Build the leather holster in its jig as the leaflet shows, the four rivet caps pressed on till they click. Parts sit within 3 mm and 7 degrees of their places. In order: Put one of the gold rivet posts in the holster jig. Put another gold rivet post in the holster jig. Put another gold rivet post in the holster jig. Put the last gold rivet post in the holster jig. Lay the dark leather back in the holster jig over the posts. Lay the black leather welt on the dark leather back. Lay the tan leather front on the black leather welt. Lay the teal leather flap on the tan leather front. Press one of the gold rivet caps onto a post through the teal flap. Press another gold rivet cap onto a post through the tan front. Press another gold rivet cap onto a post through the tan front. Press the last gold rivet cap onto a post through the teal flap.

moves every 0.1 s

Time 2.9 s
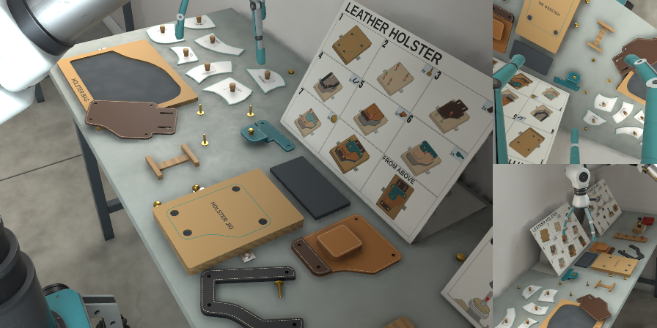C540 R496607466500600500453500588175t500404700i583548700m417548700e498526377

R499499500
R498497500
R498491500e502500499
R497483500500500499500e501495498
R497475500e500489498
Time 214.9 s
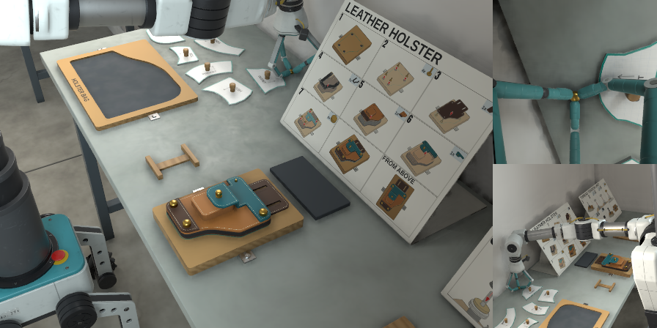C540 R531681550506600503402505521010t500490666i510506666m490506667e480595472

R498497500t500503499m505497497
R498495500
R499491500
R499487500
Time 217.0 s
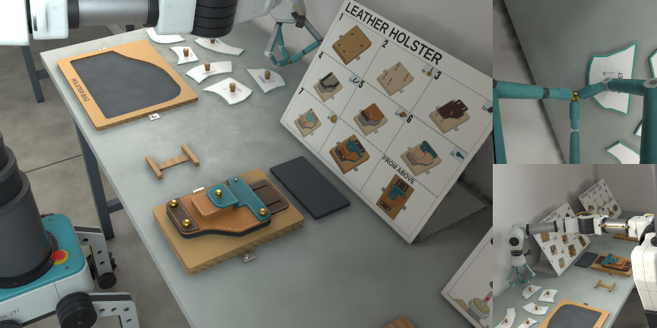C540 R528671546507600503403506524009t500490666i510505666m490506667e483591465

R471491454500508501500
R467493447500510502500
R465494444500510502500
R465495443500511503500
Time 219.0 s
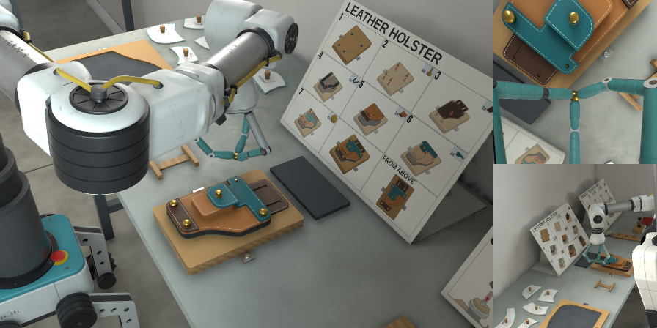C540 R497665442501600501435500576009t500490667i509505666m490506667e461584363

R498497466499505501500
R498497477499504501500
R499498486
R499498492
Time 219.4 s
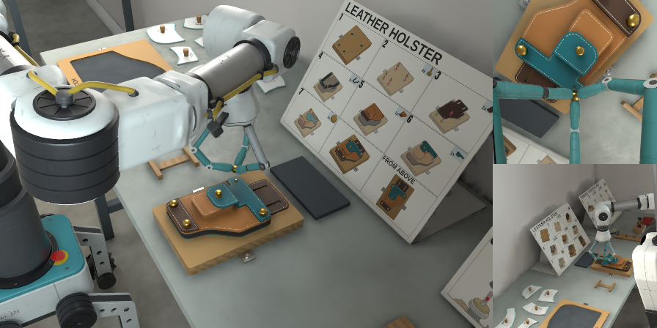C540 R496664434500600500438500579009t500490667i509505666m490506667e455581357

hold
R499498498
hold
R499499500
hold
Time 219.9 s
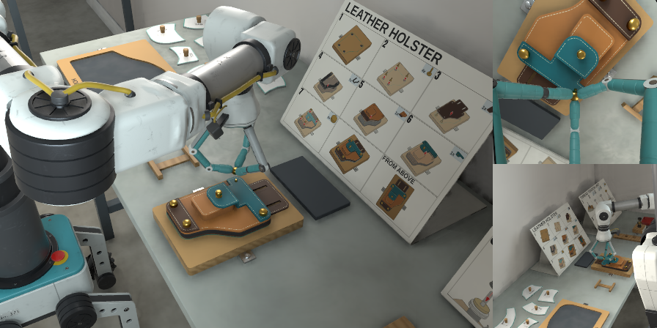C540 R496664433500600500438500579009t500490667i509505666m490506667e454581356

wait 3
R499499501
hold
hold
R499503502
R499508503
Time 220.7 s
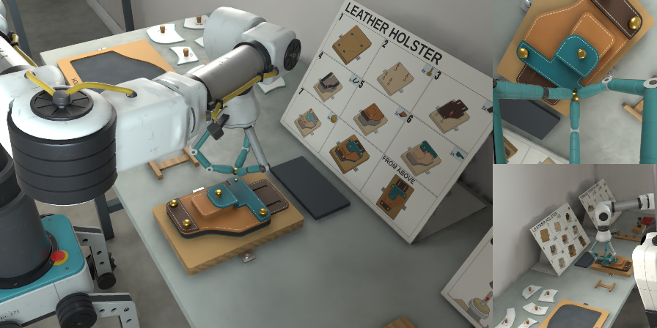C540 R497665434500600500438500579009t500490667i509505666m490506667e454581356

R499512503
R499512503
R499510502
R499508501500500499500
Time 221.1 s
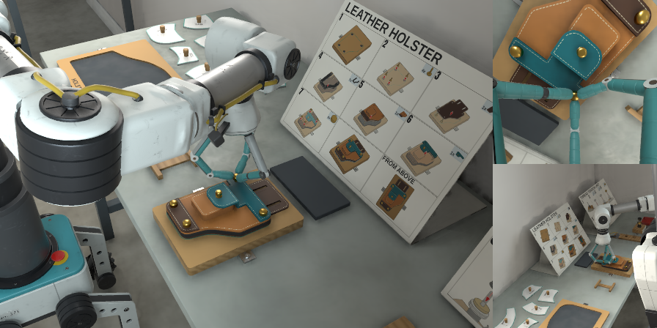C540 R497669434500600500438500579009t500490667i509505666m490506667e455582357

R499505500
R499503501t500502500i492498495m509497495
hold
R499501501
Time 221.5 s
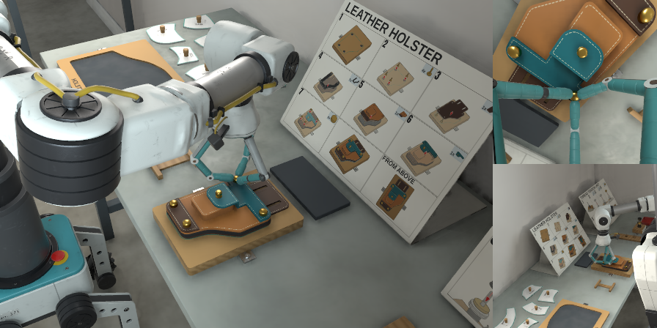C540 R497670434500600500438500579009t500490667i510506666m490506666e455582357

hold
hold
R498500500t500501499i496499498m504498498
R498499500t500501500i499500500m501500500
Rt500499500i501500500m499500500
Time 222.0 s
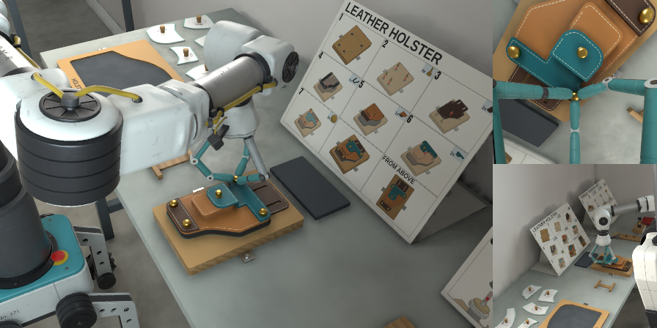C540 R497670434500600500438500579010t500489667i510506666m490506667e455582357

Rt500498500i502501500m498501500
R499496501t500497500
R499493501t500497500i503502500m497502500
R499491501t500496500m497502500
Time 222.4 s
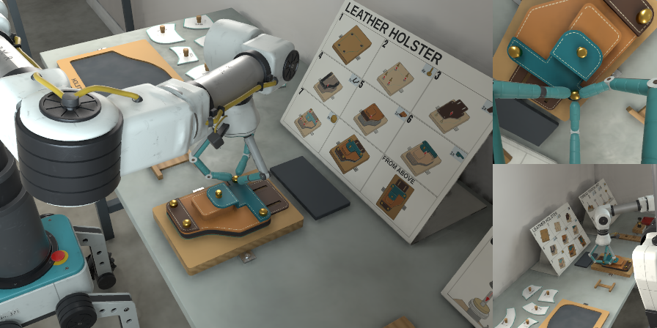C540 R497669434500600500438500579016t500486667i513507666m487508666e455582357

R498491501i502501501m498501501
Rt500497501
Ri501501502
Ri501501501
R499498500t500503500i498499501m502499500
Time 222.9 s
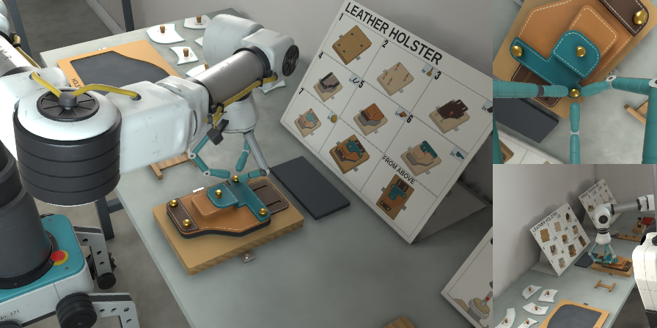C540 R496668434500600500438500579021t500483668i514508667m486508667e455582357

Rt500505500i496497500m504498500
Rt500505500i496497500m504498500
Rt500505500i495497500m504497500
Rt500505500i496498500m504497500
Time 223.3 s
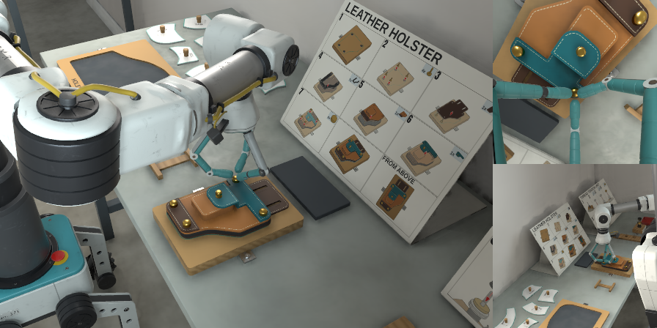C540 R497668434500600500438500579009t500489668i509505668m490505667e455582357

Rt500505500i495498500m504497500
Rt500505500i495498500m504498500
Rt500505500i496497500m504498500
R499499501t500504500i497498500m504498500
R499502501t500503498i496497498m504498498
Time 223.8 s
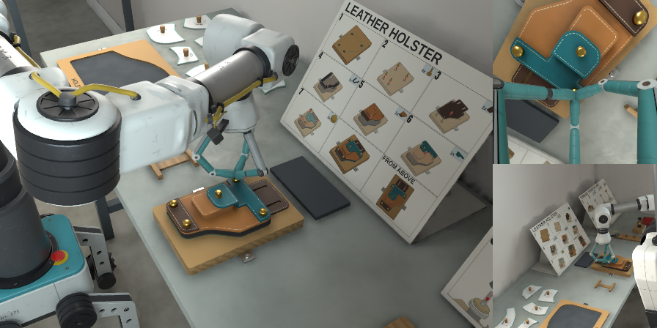C540 R497668434500600500438500579000t500495669i505503669m494503668e455582357

R499504501t500504497i495497497m504498497
R498506500m504498497
R498505500
R498505500t500504498i495496497m505497497
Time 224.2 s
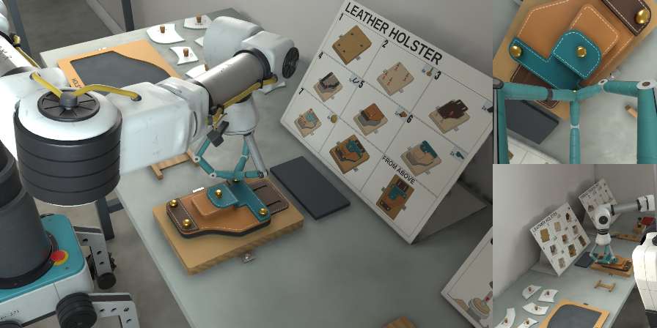C540 R497669434501600500438500579000t500496667i504503668m495503667e455582357

Rt500506497i492495495m508495496
Rt500507497i491494495m509495496
hold
Rm508495496
hold
R498505501
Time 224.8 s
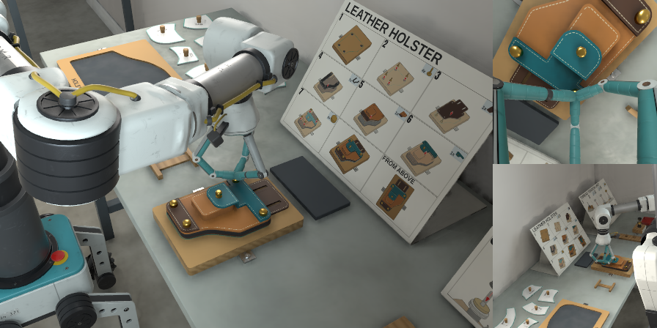C540 R497669434501600500438500579000t500496666i504503667m495503667e455582357

R498507501
R498510501
R498512500
R498514500
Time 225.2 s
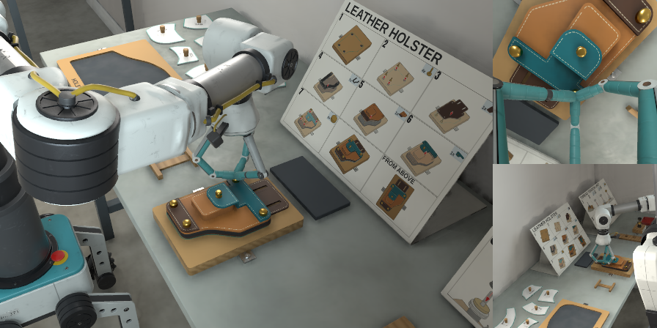C540 R497669435501600500438500579000t500496665i504504666m495503666e455582357

R498515500
R498515500
R498515501
R498513501
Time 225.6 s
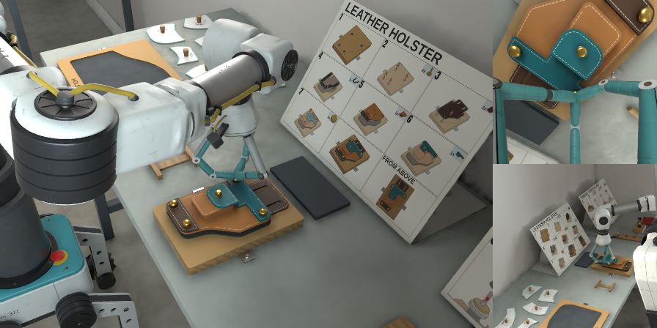C540 R497669435501600500438500579000t500496664i505504665m495503665e455582357

R498509500
R498506500
R498503500
R498502500
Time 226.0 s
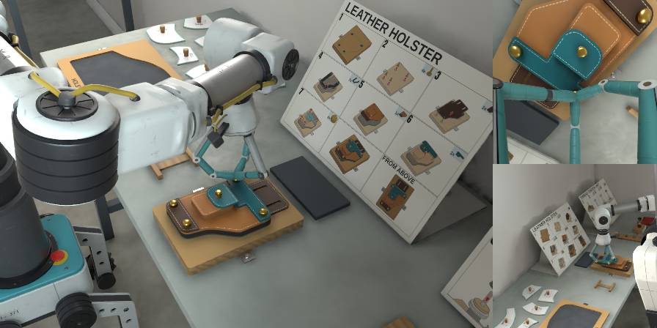C540 R497669434500600500438500579000t500496665i504504666m495503666e455583357

hold
hold
R498499501
R498493501
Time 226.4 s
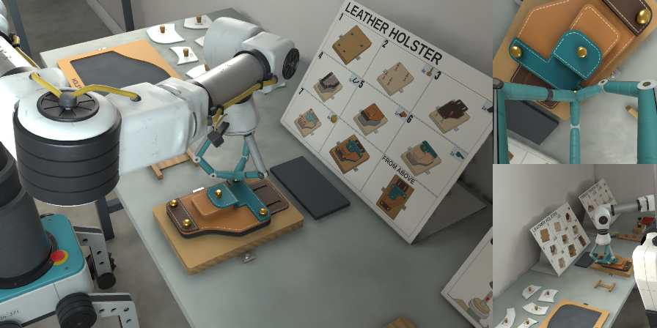C540 R497669434500600500438500579000t500496666i504503667m495503667e455582357

R498481501
R498467501t500506497i492494496m508495496
R498452501t500496509i501499508m500500508
R498444501t500479522i520510523m483510522
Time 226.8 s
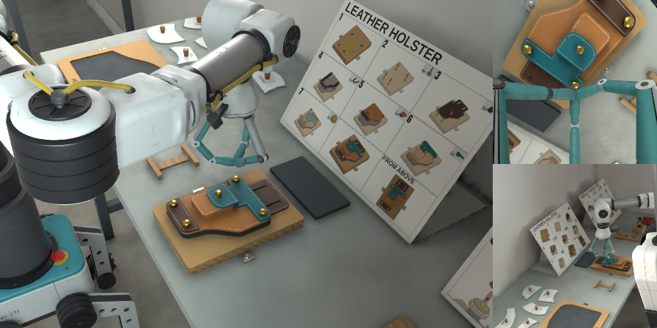C540 R497658434501600500438500579001t500493673i506503673m494503673e454581356

R499442500t500458529i538521529m465521529
R498447501t500465520i534520521m470518520
R498458501t500476509i521513508m478513509
R499469501
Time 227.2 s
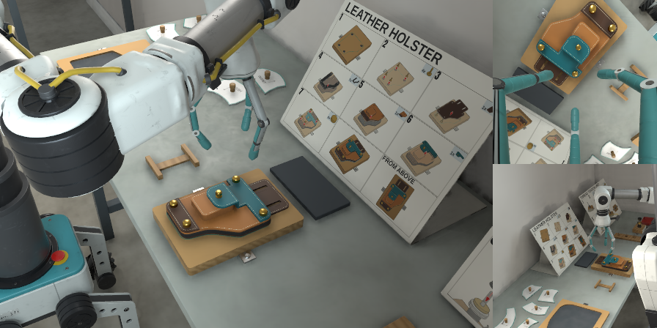C540 R496641435501600500438500579085t500451699i543525699m459524698e455579356

R499480500
R499486500m498501501e500494499
Re499495499
hold
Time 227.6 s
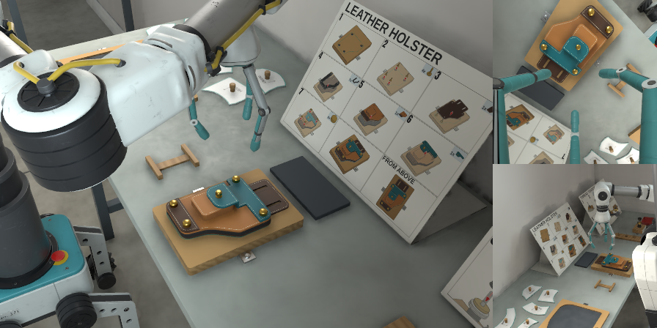C540 R497636435500600500438500579090t500449699i544526699m455526700e455577357

hold
hold
hold
R499505501t500505501i496497501m504497500
R499512501
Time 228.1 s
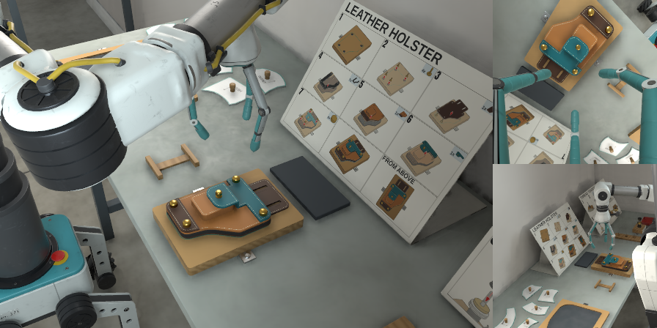C540 R497637435500600500438500579088t500450699i544525699m456526700e455577357

R499527502t500505500i496497500m504497500
R499539503t500505499i496498500m504498500
R499548503t500505495i495498498m504498499
R500550503t500505492i496498495m505498496
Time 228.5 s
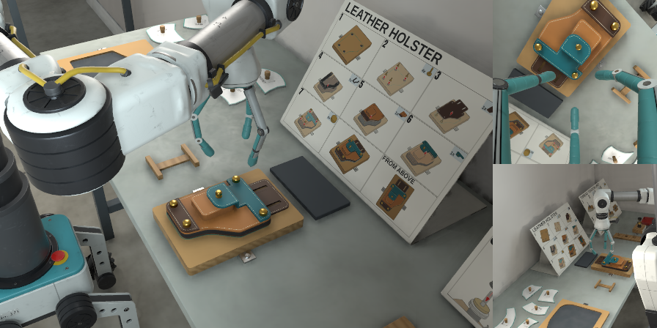C540 R497649435500600500438500579074t500458698i538522699m461522699e455579357

R500542503t500505486i496498491m504498492
R499532503t500505487i496497487m505497487
R499520502t500505487i496498487m504498487
R499512501t500505487i497498487m503498487
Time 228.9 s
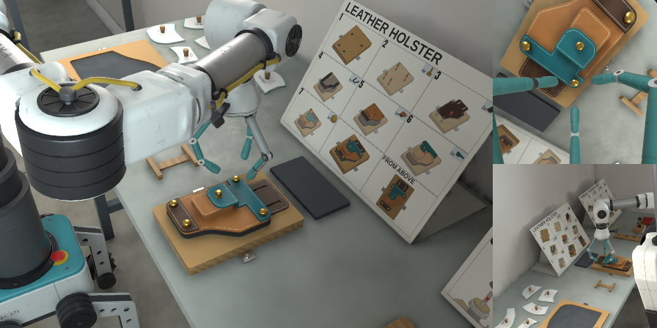C540 R497661436500600500438500579058t500465681i531518685m469518686e456581358

R499505501t500504487i497498487m503498487
Rt500504491i497498487m503498487
Rt500504496i496498491m504498490
Rt500504498i496498495m504498494
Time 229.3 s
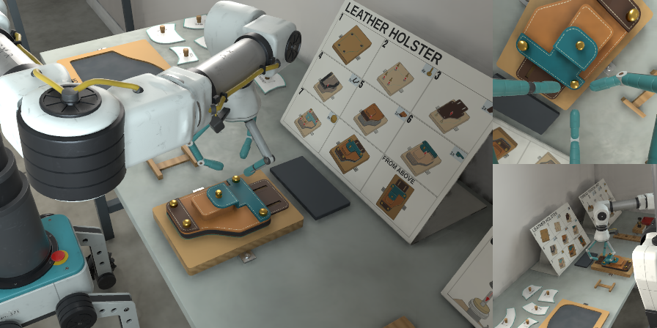C540 R497663436500600500438500579047t500471668i526515669m474515670e456581358

Rt500504500i496498499m504498498
Rt500505500i496497500m504498500
Rt500505500i496497500m504497500
Rt500505500i496497500m504497500
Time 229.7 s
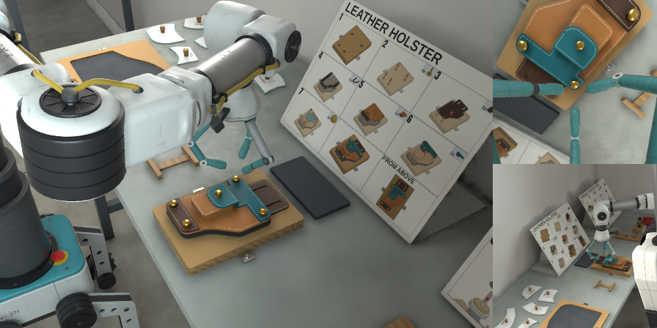C540 R497663436500600500438500579035t500477668i521512668m479513668e456581358

Rt500505500i495498500m504497500
Rt500505500i495498500m505498500
Rt500505500i495498500m505498500
R499500499t500505500i496497500m505498500
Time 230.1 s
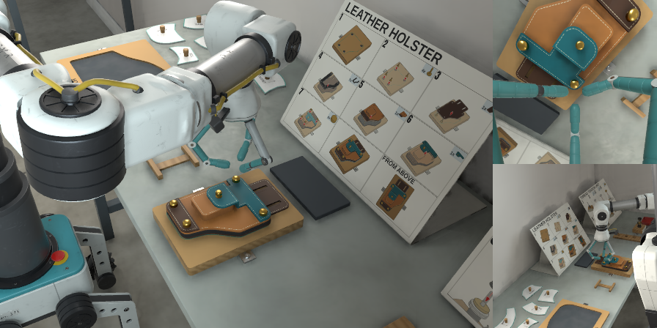C540 R497663436500600500438500579022t500483668i515509667m484509668e456581358

R498503496t500505500i496497500m504497500
R497506494t500505500i496497500m504497500
R497509495500501501500t500505500i496498500m504497500
R497510498t500505500i496498500m504497500
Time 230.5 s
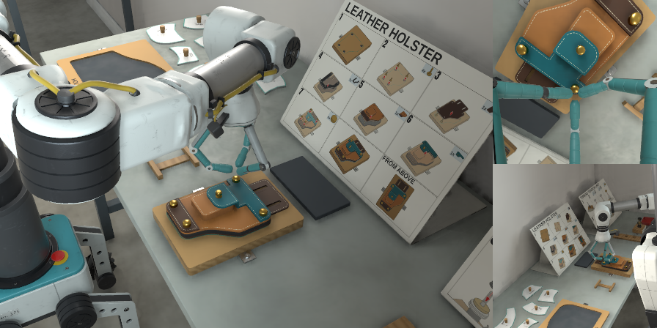C540 R497665434500600500438500579010t500490668i510506667m490506668e455581357

R498509500t500505500i496498500m504498500
R499507501t500505500i496498500m504498500
R499505500t500504500i496498500m505498500
R499504500i496497500m504497500
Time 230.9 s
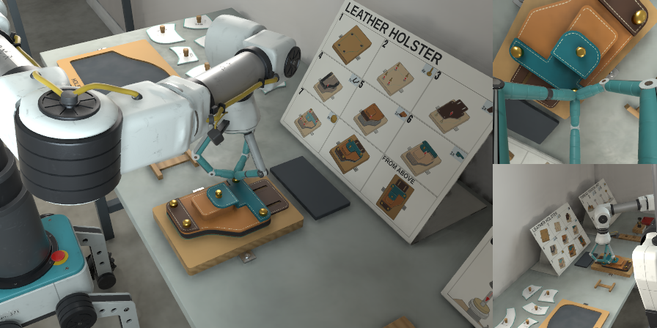C540 R497668434499600500439500579000t500495668i506504668m494504668e455582357

R498504500t500503498i498498498m502498498
R498505500t500505497i495497496m505497496
Rt500507496i492495494m508495494
hold
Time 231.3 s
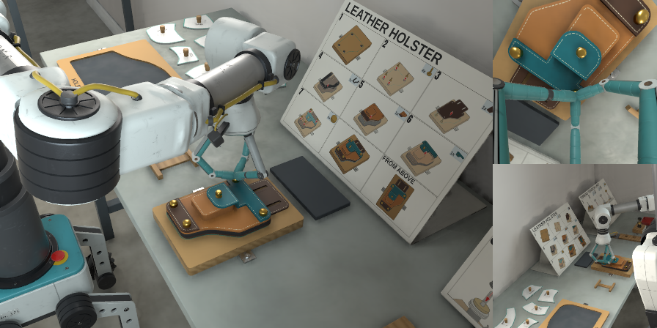C540 R497669434500600500439500579000t500497666i506504667m495504667e455582357

hold
R498507501
R498510501
R498513501
R498516500
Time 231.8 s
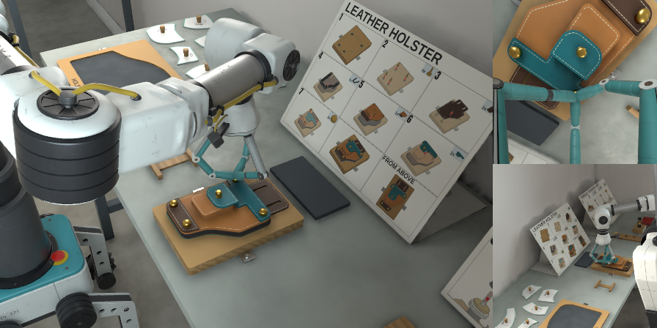C540 R497669434500600500439500579000t500497665i506504666m494504666e455582357

R498518500
R498519500
hold
hold
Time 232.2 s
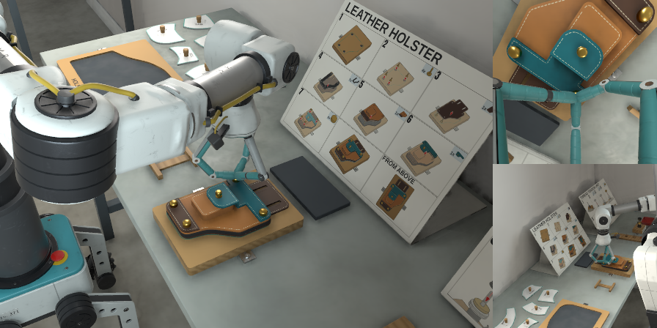C540 R497670434500600501439499579000t500497663i505504664m495505664e455582357

hold
R497517500
R497513500
R497508500
R497504500
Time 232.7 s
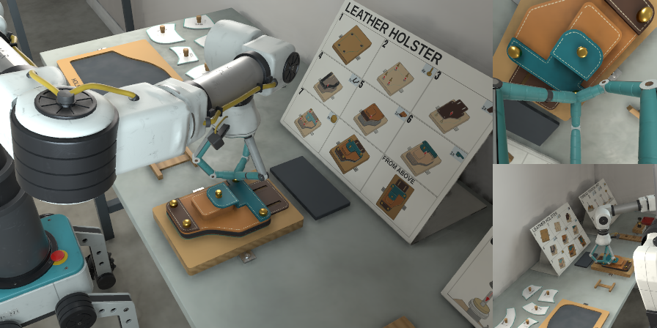C540 R497670434500600501439499579000t500497663i505504664m495505664e455582357

R497501500
R497501500
hold
hold
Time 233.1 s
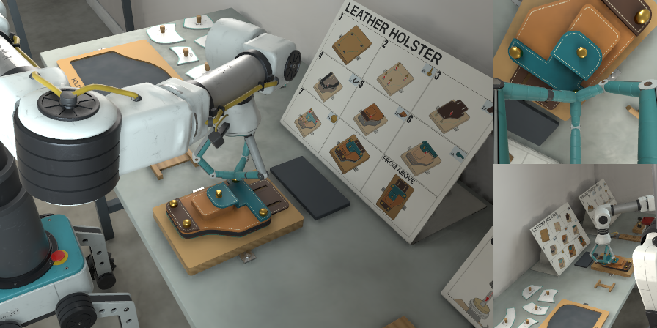C540 R497669434499600500439499579000t500497665i505504666m495504666e455582357

R498500501i493495497
R498497501t500501499i497497498m503497498
Rt500492501i505501500m496501500
Rt500487502i510504501m491504501
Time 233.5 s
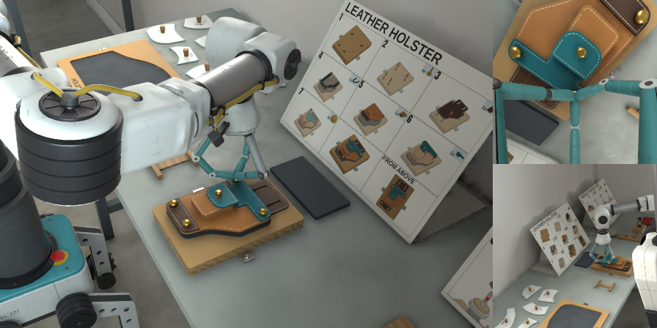C540 R497669434499600500439500579003t500492666i507504666m493504666e455582357

R498500501t500488502m491505501
R499503501t500493501i506504501
R499505501
R499505501
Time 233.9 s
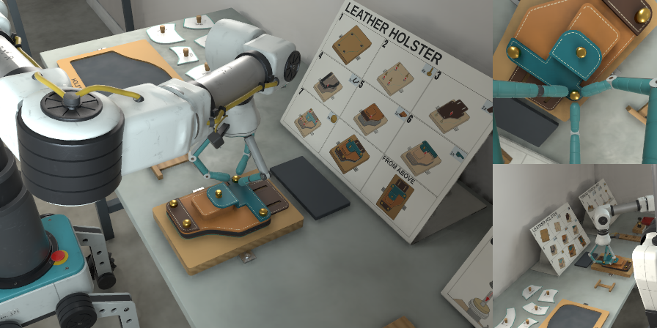C540 R497670434499600500439500579022t500483668i515509667m485509668e455582357

R499504501
hold
R499501500
hold
Rt500505500i496497500m504497500
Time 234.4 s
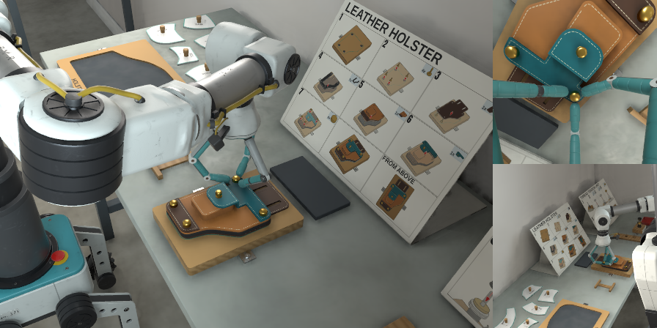C540 R497671435499600500439500579022t500483667i515509667m485509668e456583357

hold
Rt500505500i496498500m504497500
Rt500505500i496498500m505498500
Rt500501500i498499499m502499499
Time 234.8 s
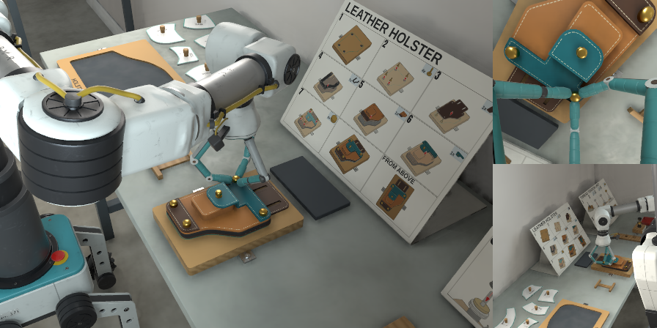C540 R497671434499600500439500579012t500488667i511507668m489506668e456583357

Rt500502498i495497497m505498497
Rt500504496i493496495m507496494
Rt500506496
R498498501t500505497i493496496m507496496
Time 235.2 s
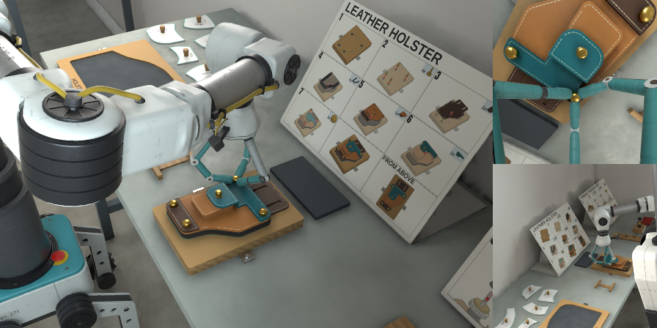C540 R497671434499600500439500579010t500489666i511506667m490506667e456583357

R498497501
R498495501
R499495500
R499495500
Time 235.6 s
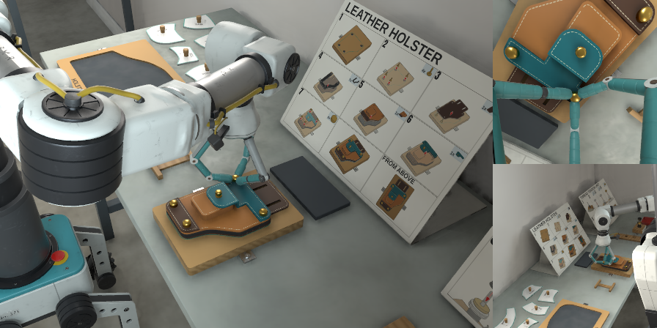C540 R496671434499600500439500579010t500489666i511506667m490505667e455583357

hold
R499497501
hold
hold
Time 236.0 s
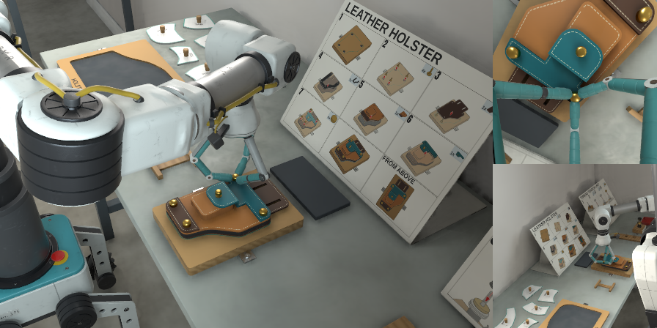C540 R496670434499600500439500579010t500489666i511506667m490505667e455582357

hold
R499500501
R499501501
R499502500
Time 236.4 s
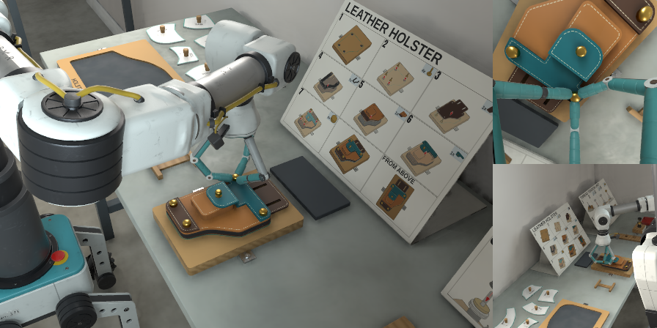C540 R497670435499600500439500579010t500489666i511506667m490505667e456583357

R499501500t500503498i494497497m505497497
R498501500t500501499i498499499m502499499
Rt500499500i501500500m499500500
Rt500499500i501501500m499501500
